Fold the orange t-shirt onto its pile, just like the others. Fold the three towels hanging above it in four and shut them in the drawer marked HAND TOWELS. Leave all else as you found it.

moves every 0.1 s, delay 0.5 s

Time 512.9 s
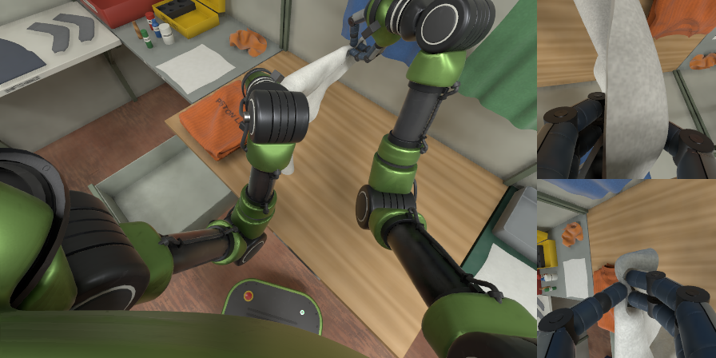C561 R553585383488579560557555440000t500492642i512508645m488508645e565626296 L510599354531569566428472564000t500507642i512493645m488493644e484646285 E515560

R500501499 L500501498
R500503498 L500503498
R500507498499500499500 L500506498
R501511497 L500509497
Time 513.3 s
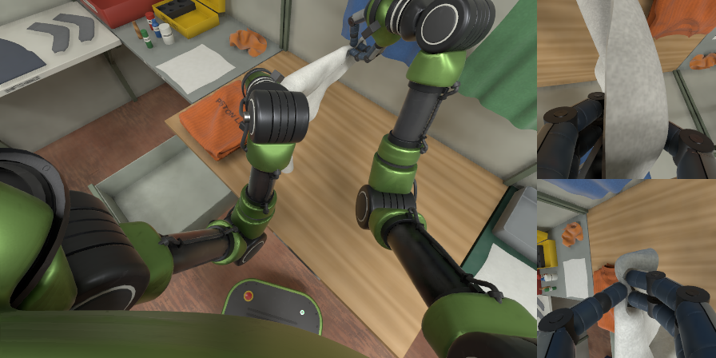C561 R553585383488579560557555440000t500492642i512508645m488508645e565626296 L510599354531569566428472564000t500507642i512493645m488493644e484646285 E515560

R502516496498500499500 L501513496500501500500
R503520495497500500500 L502517495
R504524494496501500500 L504521493499501500500
R505529492496501499500 L505525492499501501500
R507533490496501499500 L507529490498501501500
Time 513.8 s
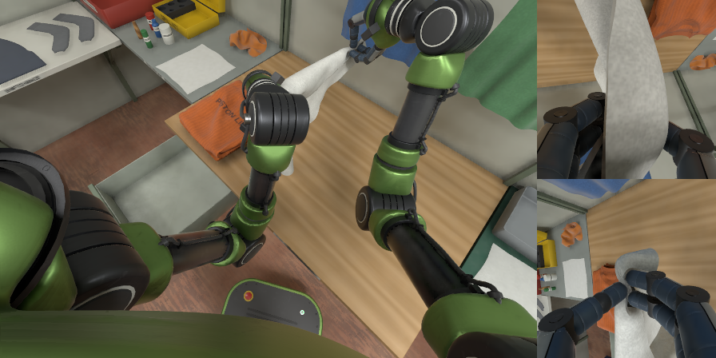C561 R553586382488579560558555440000t500492642i512508645m488508645e565626295 L510600354531569566428472564000t500507642i512493645m488493644e483647284 E515560

R508536489496501499500 L508532488498501501500
R510538488495501500500 L509533487498501501500
R511539486494501499500 L510533486498501501500
R512539485494501499500t500516492 L511532485497502501500
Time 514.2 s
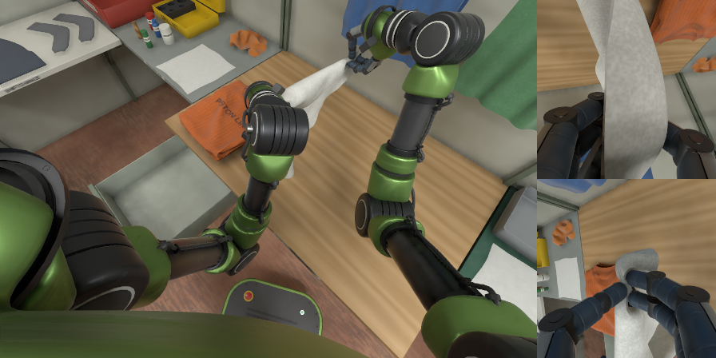C561 R554593381488581557558553437000t500492642i512508645m488508645e566630292 L511606352532569565429472564000t500507642i512493645m488493644e479650279 E515560

R512538485495501499500 L512532484497502501500
R512538484495501500500 L512531484497502500500
R513538483494501500500 L512532483497502501500
R514538482494501500500 L513532482497502501500
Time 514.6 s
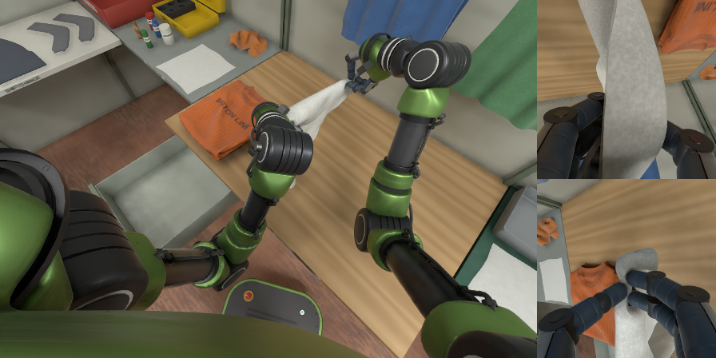C561 R557606378490584553557549434000t500492642i512508645m488508645e566636285 L514617349532571563430473566000t500507642i512493645m488493644e472654271 E515560

R516539481494501500500 L515531480496502501500
R518540479495501500500t500516492 L517531478496502501500
R519540477495501500500 L518531476495502501500
R521539476495501500500 L519531475495502501500
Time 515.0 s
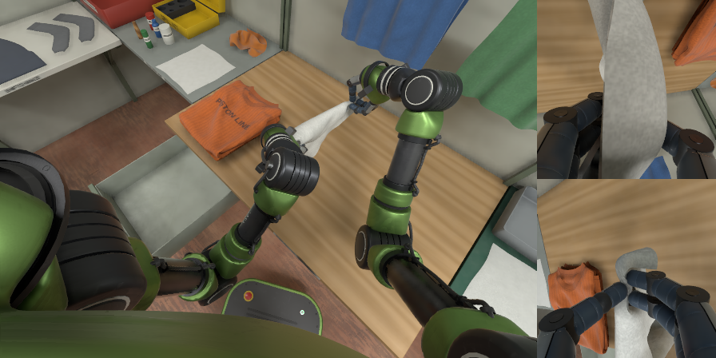C561 R562620373491588548557544430000t500492642i512508645m488508645e567643276 L518629344532573560432474568000t500507642i512493645m488493644e466657264 E515560

R522538475494500500500 L520530474495502501500
R523535474494500500500 L522527473495502502500
R523532474495501500500i500486493 L522525473495503502500
R523528474495501500500 L523522473495503501500
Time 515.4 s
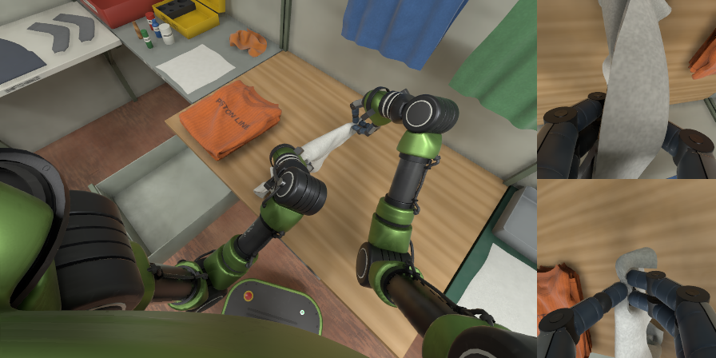C561 R567635366491591541556539427000t500493642i512508645m488508645e568648267 L523641337532576556434476571000t500507642i512493645m488493644e461658259 E515560

R523524474495501500500 L523519474495502501500
R523520474495500499500 L523516474495502501500
R523518475496500499500 L522515474495502501500
R522515476496500499500 L521513475496502501500
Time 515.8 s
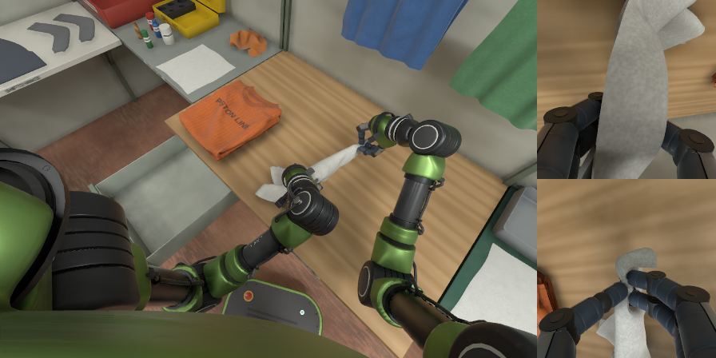C561 R575649357491593535556534424000t500493642i512508645m488509645e568652257 L531652329532580551435479574000t500507642i512493645m488493644e459658257 E515560

R520512478 L519510477496502501500
R517509480497500499500 L517507480
R515507482 L515506483497501501500
R512504486498500499500 L512504486497501500500
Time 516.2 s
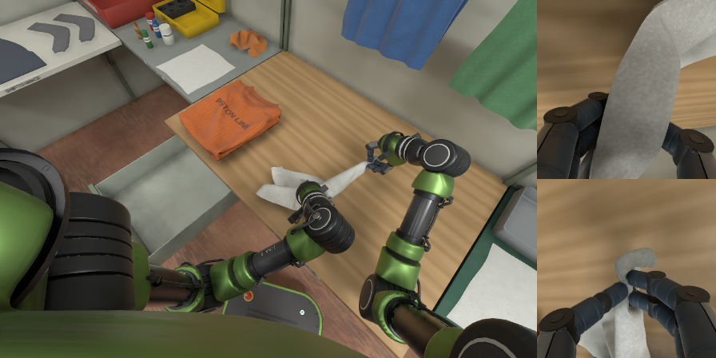C561 R584658348491595530555529422000t500493642i512508645m488509645e569654250 L539659319532583545438482576000t500507642i512492645m488493644e461658257 E515560

R509503489 L509502489
R506501492499501500500 L505501492
R504500494 L503501494499500500500
R501500497499500500500
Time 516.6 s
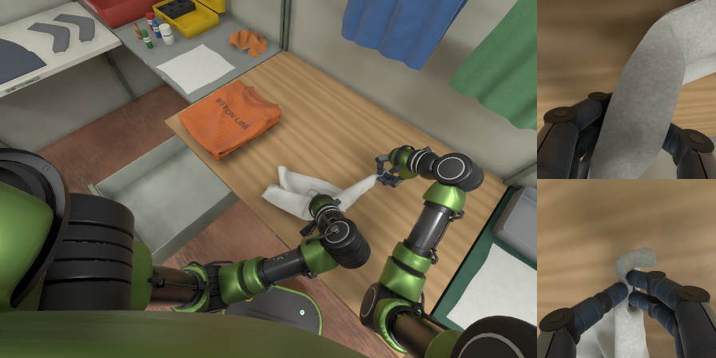C561 R591663340492596526555526421000t500493642i512508645m488509645e569656245 L547664311531586541440485578000t500507642i512492645m488493644e465657257 E515560

hold
hold
hold
R499500499 L499500499499501500500
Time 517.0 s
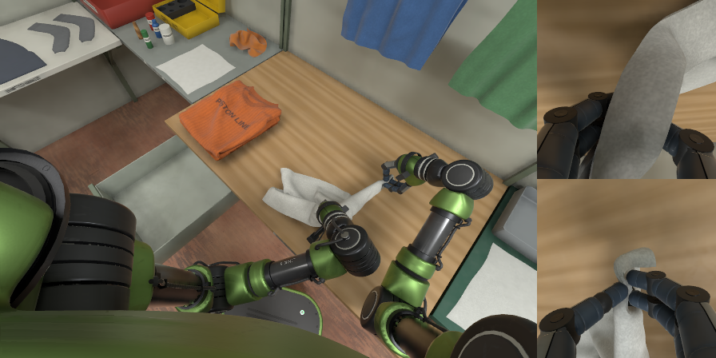C561 R595665336492597525555525420000t500493642i512508645m488509645e569656244 L550665307531587538440487579000t500507642i512492645m488493644e467657257 E515560

R499501499499501499500 L499502499
R499504499 L499505500497502499500
R498506500498501498500 L499508500495503498500
R498509500498500498500 L499512501493504497500
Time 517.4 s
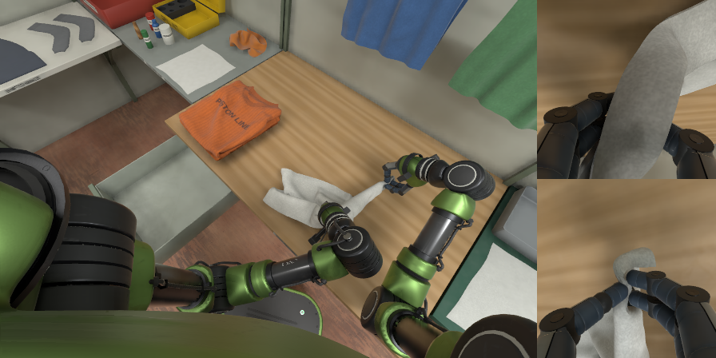C561 R596665335492597524555524420000t500493642i512508645m488509645e569656244 L551665306531587537440487579000t500507642i512492645m488493644e468657257 E515560

R497510500497500497500 L498515501492504497500
R497512501496500497500 L498516502491505497500t500485492
R496512501496501497500 L498515502491505498500
R496511502497501498500 L498514502491505498500
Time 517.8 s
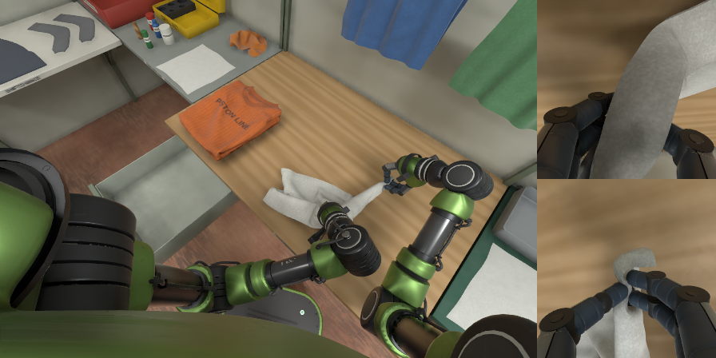C561 R596666335493597523554523419000t500493642i512508645m488509645e569656244 L551667306532588535442490581000t500507642i512492645m488493644e468657257 E515560

R496510502497501498500t500516492 L498514502490504498500
R496510503497500498500 L496514504490504497500
R495510504497500498500 L495513506490504497500
R494509505497500499500 L492512508490504498500
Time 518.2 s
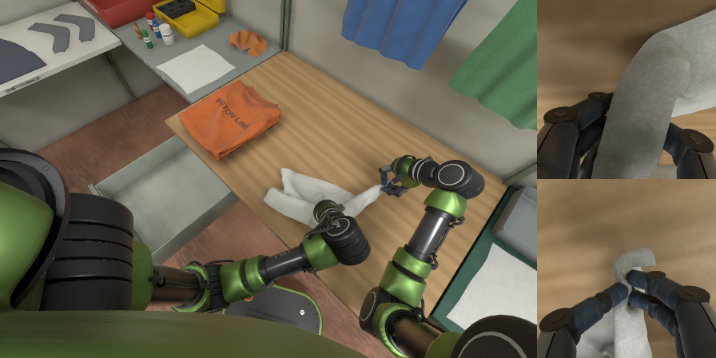C561 R595670336496598519555518418000t500493642i512508645m488509645e568656243 L551672307537590524446500584000t500507642i512492645m488493644e465657257 E515560

R492509507497501499500 L490510511490504498500
R492508508497501499500 L488510514490504498500
R491508508497500500500 L487509516490503498500
R492506508498500500500 L487508515491503499500
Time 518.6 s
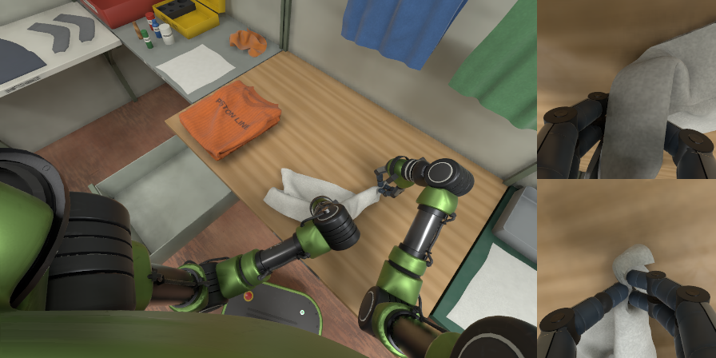C561 R594674337499599515555513417000t500493642i512509645m488509645e568656244 L551677308540591511451512586000t500507642i512492645m488493644e463658258 E515560

R493505507498500500500 L489506513493502499500
R494503505m500485493 L492504509495502500500
R496501503499500500500 L494502506497501500500
hold
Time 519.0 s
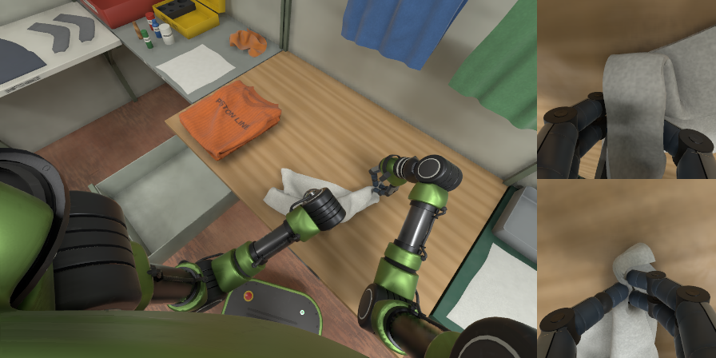C561 R592678339500599511554509416000t500493642i512509645m488509645e567656245 L548682312543590497455524586000t500507642i512492645m488493644e461658259 E515560

hold
R499500499 L499500499
hold
hold
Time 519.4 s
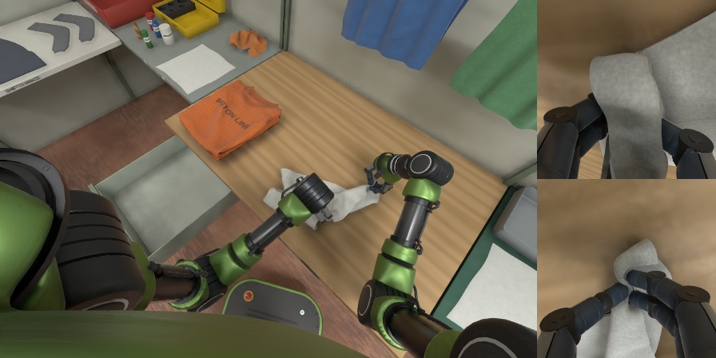C561 R590680342500600508554507416000t500493642i512509645m488509645e568655247 L544684316543589488458532585000t500506642i512492645m488493644e461658260 E515560

L499499499500499500500t500489495i500511495m500508496
L499499499501499501500t500491496i500509496m500507497
L499499499502499501500t500495499i500506498m500504499
L500499499502499501500t500504502i500498500m500496501
L499499499502499501500t500511503i500492501m500491502
L499498499502499501500t500510503
L499498499502499501500t500513502i500489501m500489501
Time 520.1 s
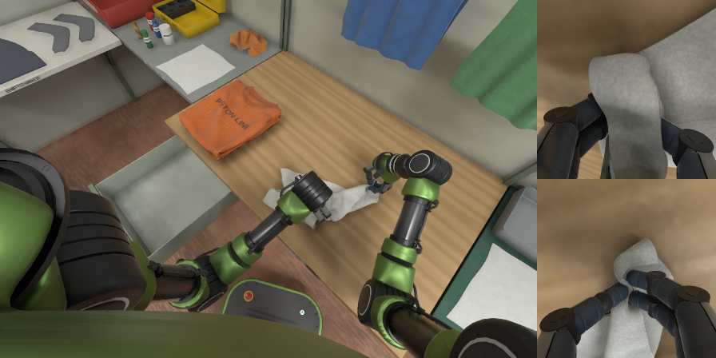C561 R589680342500600508554507416000t500493642i512509645m488509645e568655248 L544684317543589487458532585000t500507642i512492645m488493644e461658261 E515560

L500499499502499502500t500508501i500495500m500495500
Ri500485493 L500499500502499502500t500512501i500493500m500493500
L500499500502499501500i500496500m500496500
L499499499502499501500t500512500i500493500m500493500
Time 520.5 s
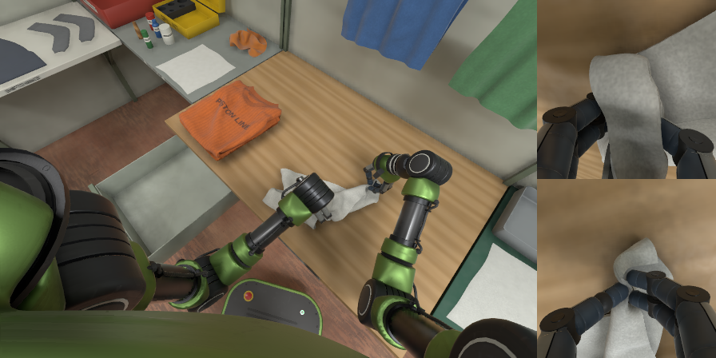C561 R589680342500600508554507416000t500493642i512509645m488509645e568655248 L544684316542590490456530585003t500510644i512490646m488489646e461658261 E515560

L499499499502499501500
L499499499502500501500t500510499i500493500m500493500
L499499499502500501500t500508499i500494500m500494500
L499499499502499501500t500509499i500493500m500494500
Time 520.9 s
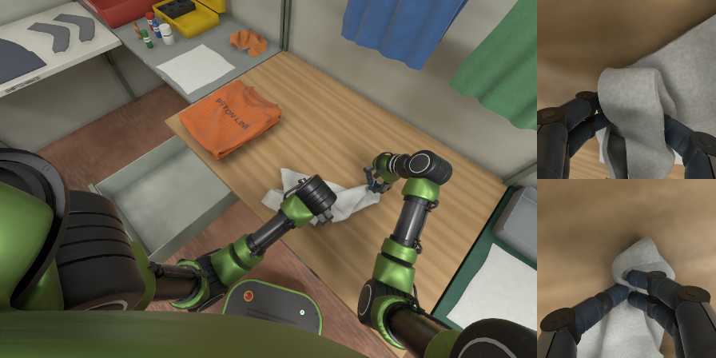C561 R589680342500600508554507416000t500494642i512509645m488507645e568655248 L544684316540591492455527585024t500522645i512481646m488481646e462658261 E515560

L499499499502499502500t500509500i500493500m500494500
L500499499502499502500i500494500m500494500
Lm500496500
L499498499502499501500t500502500
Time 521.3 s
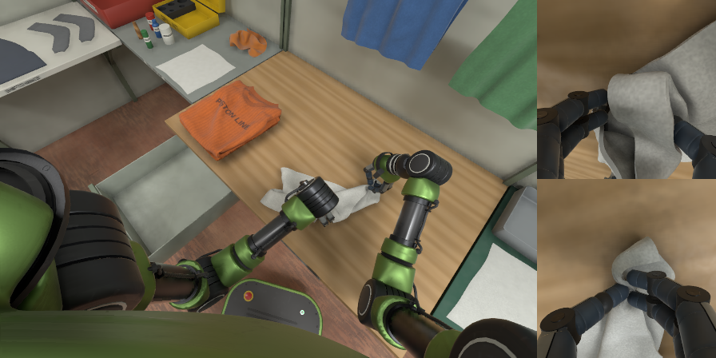C561 R589680342500600508554507416000t500494642i512509645m488507645e568655248 L544683317539592495454525585040t500532645i512475646m488475646e462658260 E515560

L499496499t500498501i500503500m500503500
L499492498503499501500t500491500i500507499m500507499
L499488497504499502500t500485498i500511498m500511498
L498483496505498503500t500485498i500511498m500511498
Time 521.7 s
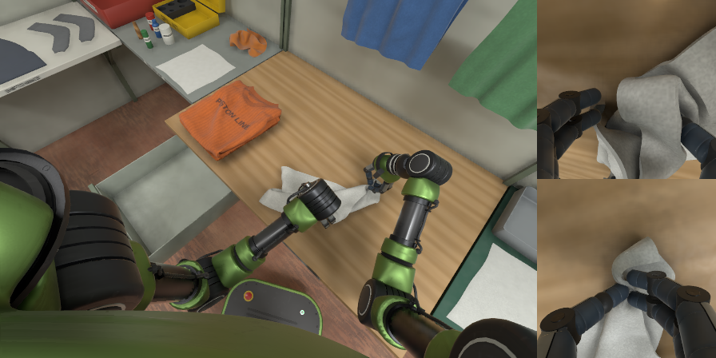C561 R589680342500600508554507416000t500494642i512509645m488507645e568655248 L544683316537593497453522585056t500541645i512467647m488468647e462657260 E515560

L498480495506498504500t500491499i500508499m500508499
L498479495506498504500t500505502i500492502m500491502
L498478495507498504500t500510502i500488502m500488502
L498478495507497504500
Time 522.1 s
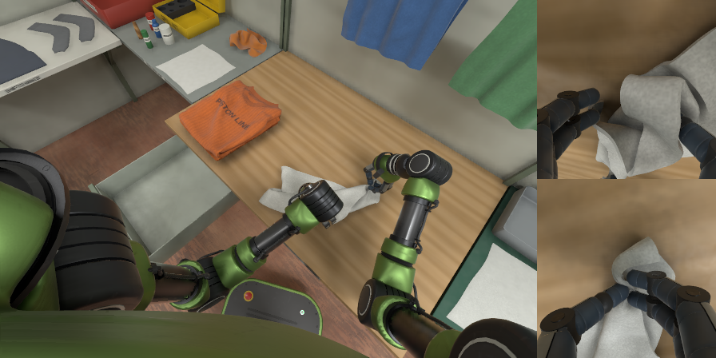C561 R589680342500600508554507416000t500494642i512509645m488507645e568655248 L544682316536593500451519585056t500540645i512467646m488467646e463657260 E515560

L498478495507497505500
L498478495507497505500
L498479496506497504500
L498481496505498504500m500499500
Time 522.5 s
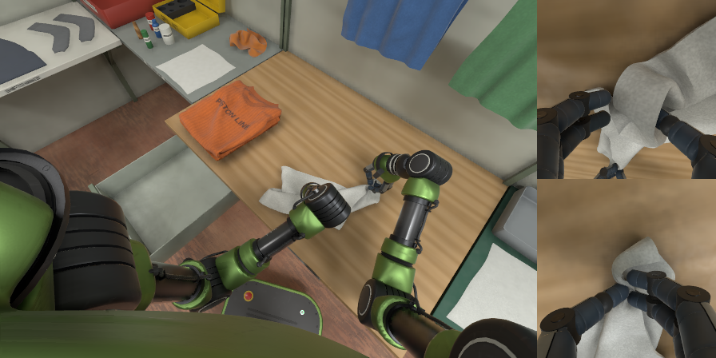C561 R589680342500600508554507416000t500494642i512509645m488507645e568655248 L543676315532594507449511585035t500528644i512476645m488476645e464657260 E515560

L498484496504498503500
L498489497504499502500
L499493498
L499496499501500501500
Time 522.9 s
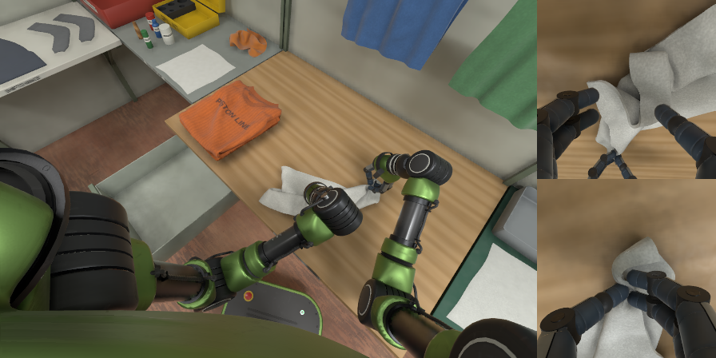C561 R589680342500600508554507416000t500494642i512509645m488507645e568655248 L542669314527595515446502584054t500537646i512465647m488465647e468657261 E515560

L499498499
hold
hold
hold
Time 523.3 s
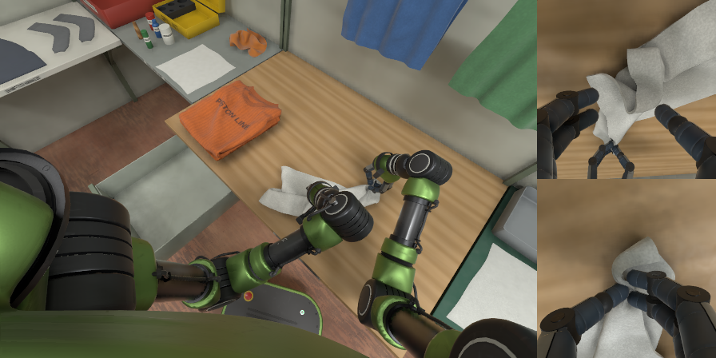C561 R589680342500600508554507416000t500494642i512509645m488507645e567655248 L542662313522595523443493582055t500537646i512465647m488465647e471656261 E515560

R500498499
R502497498501500501500
R505496497502500502500
R507495495503501502500
R511493493504502503500
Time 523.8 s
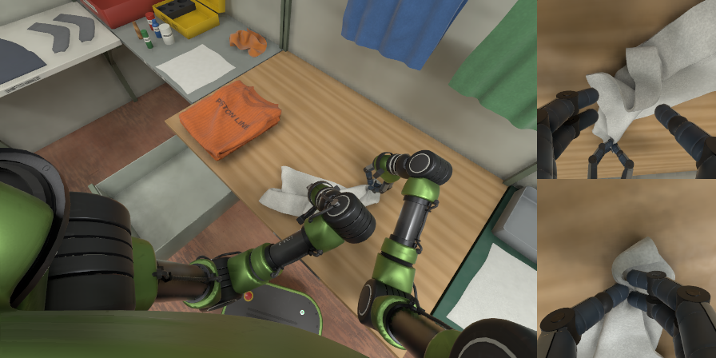C561 R589680342500600508554507416000t500494642i512509645m488507645e568655248 L542661313521595524444492582055t500537646i512465647m488465647e471656261 E515560

R513492492506502503500
R516492490507502504500
R517494489507502504500
R518495489507502504500
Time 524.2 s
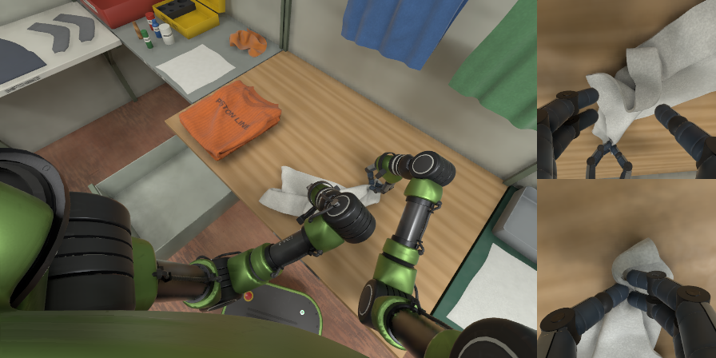C561 R591679341498600509554509416000t500494642i512509645m488507645e568655248 L542661313521595524444492582055t500537646i512465647m488465647e471656261 E515560

R518496489507502504500
R517498489507503504500
R517499488507503504500
R517501487507503505500
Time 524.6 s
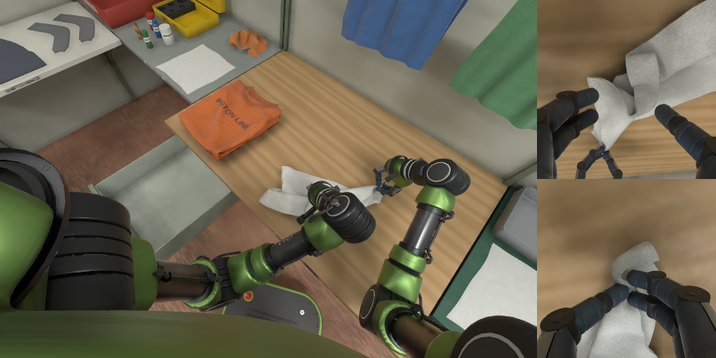C561 R595677339495599515552516416000t500494642i512509645m488507645e568656245 L542661313521595523444492582055t500537646i512465647m488465647e471656261 E515560

R517503487507503505500
R517505487506503504500
R517507488506503504500
R517509487506503504500
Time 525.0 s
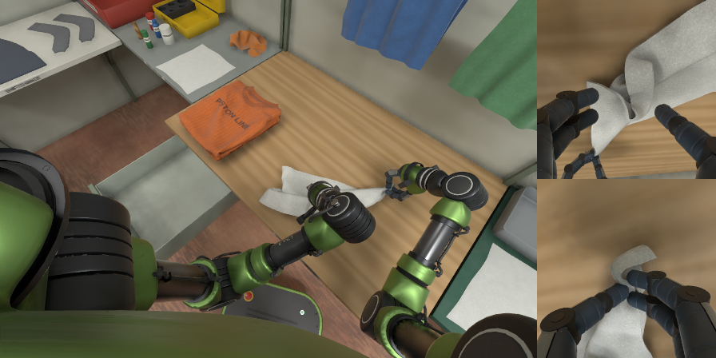C561 R602676335490596525548527416000t500494642i512509645m488507645e569656241 L542661313521595523444492582055t500537646i512465647m488465647e471656261 E515560

R516510487506503504500
R515511487506503504500
R513511488506503503500
R511511490505503503500
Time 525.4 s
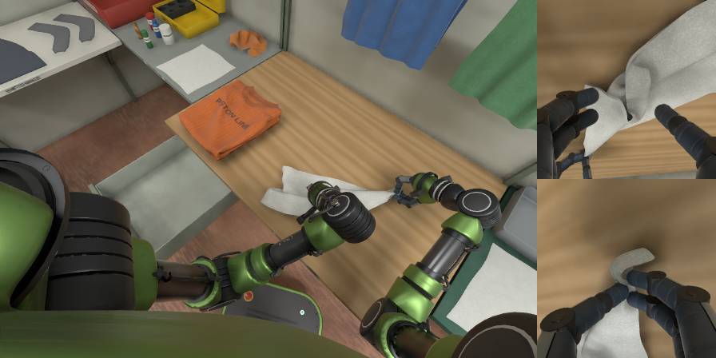C561 R608677331485593533543537417000t500494642i512509645m488507645e568657237 L542661313521595524444492582055t500537646i512465647m488465647e471656261 E515560

R509509491504502502500
R506507494
R503504496501501501500t500516492i500485493
R501502498
